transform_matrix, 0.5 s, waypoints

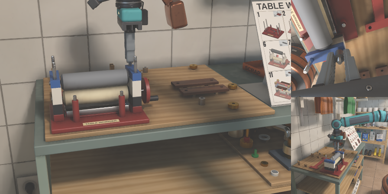R 782 306 913, 0 0 -100, 98 -18 0, 17. Camera -106 592 1149, 88 -32 -35, -35 -94 -1
matrix: 0.180 0.984 -0.004 0.782 0.984 -0.180 0.001 0.306 0.000 -0.004 -1.000 0.913; gripper: 0.017

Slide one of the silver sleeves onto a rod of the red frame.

matrix: 0.181 0.984 0.001 0.782 0.984 -0.181 -0.001 0.306 -0.001 0.001 -1.000 0.904; gripper: 0.012
